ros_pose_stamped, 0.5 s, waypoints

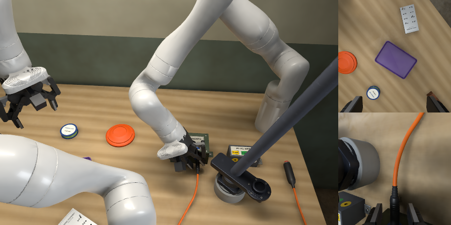R 127 28 53, -38 -33 -87, 65 57 -50, 36. L 420 345 291, 0 0 -100, 0 100 0, 85. Camera -166 448 794, 49 -50 -71, -71 -71 1
right_pose: {position: {x: 0.1269, y: 0.0282, z: 0.0530}, orientation: {x: -0.399, y: -0.880, z: 0.235, w: 0.110}}
right_gripper: {position: 0.0364}
left_pose: {position: {x: 0.4196, y: 0.3453, z: 0.2906}, orientation: {x: 0.000, y: -1.000, z: 0.000, w: 0.000}}
left_gripper: {position: 0.0854}

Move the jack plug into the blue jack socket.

right_pose: {position: {x: 0.1474, y: 0.0597, z: 0.1166}, orientation: {x: -0.399, y: -0.880, z: 0.234, w: 0.106}}
left_pose: {position: {x: 0.4194, y: 0.3452, z: 0.2906}, orientation: {x: 0.000, y: -1.000, z: 0.000, w: 0.000}}
